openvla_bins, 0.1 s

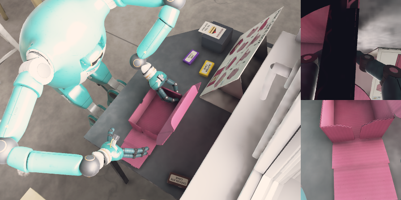R -87 163 1206, 52 -27 81, 81 45 -37, 126, tips 0 -87 138, 12 86 139, -12 86 139. L 115 -12 1330, 72 66 20, 57 -73 37, 4, tips 0 10 144, 12 -11 145, -12 -10 146. Base. Camera 1185, -11 -50 -86

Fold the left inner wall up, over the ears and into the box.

128 128 128 128 128 128 255 128 128 128 128 128 128 128 128 128 128 128 129 124 121 132 0 128 128 128 128 128 128 128 128 128 128 128 128
